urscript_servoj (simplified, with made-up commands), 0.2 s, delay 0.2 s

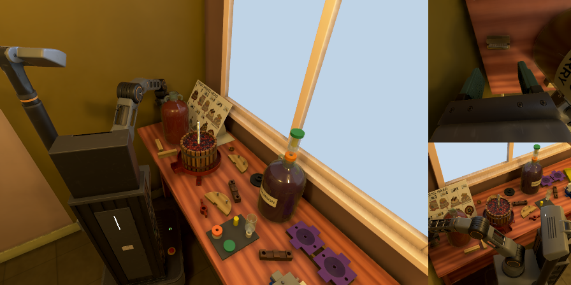R joints 22 35 77 -5 64 47, 561 -225 117, 3 -10 -99, -92 -38 1, 65. Torso joints 360. Base. Camera -800 -256 874, 77 -17 -61, -21 -98 2
servoj([0.3926, 0.6183, 1.3424, -0.0928, 1.1130, 0.8225])
rq_move(79)
set_torso([0.360])
set_base([0.000, 0.000, 0.0000])

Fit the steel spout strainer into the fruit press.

servoj([0.3999, 0.6790, 1.3072, -0.1025, 1.0843, 0.8960])
